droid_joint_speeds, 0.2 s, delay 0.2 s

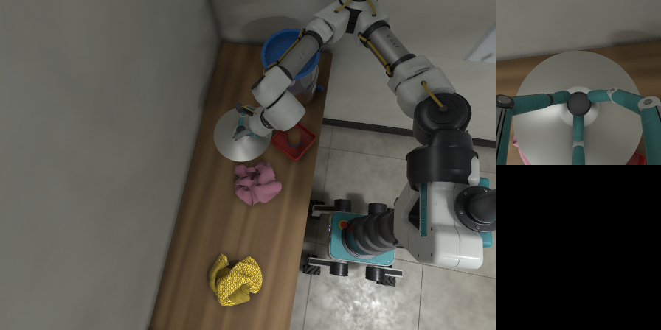R joints 74 63 -70 125 -124 88 11, 526 -247 259, 53 -11 -84, -59 -76 -27, 23, tips 0 -18 198, 16 10 199, -14 9 199. Torso joints 442. Base. Camera 325 131 1276, 15 -25 -96, -98 -13 -12

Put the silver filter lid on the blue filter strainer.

[0.05, 0.52, 0.15, 0.08, 0.23, 0.04, -0.05, 0.95, 0.000, 0.000, 0.000, 0.000, 0.000, 0.000, 0.000, 0.000, 0.000, 0.000, 0.000, 0.000, 0.00]
